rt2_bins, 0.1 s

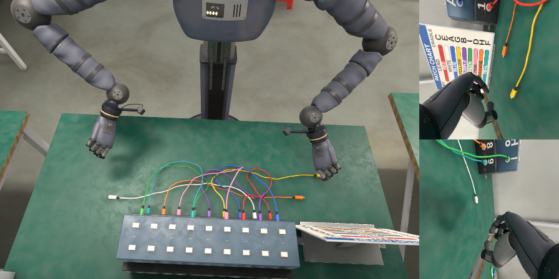R 367 -431 909, 17 -67 -72, 97 24 0, 10, tips 18 30 106, 18 64 107, 6 44 74, -10 40 66, -21 39 60. L 413 405 873, 14 68 -72, -98 20 0, 11, tips 18 -29 106, 17 -66 108, 6 -43 74, -10 -40 66, -22 -39 59. Base. Camera 791 -37 1760, -49 1 -87, -2 100 2

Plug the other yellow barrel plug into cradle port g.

0 128 128 128 128 128 128 230 128 128 128 128 128 128 128 128 128 128 128 128 128 128 128 129 129 128 128 128 128 228 128 128 128 128 128 128 128 128 128 128 128 128 128 128 128 128 128 128
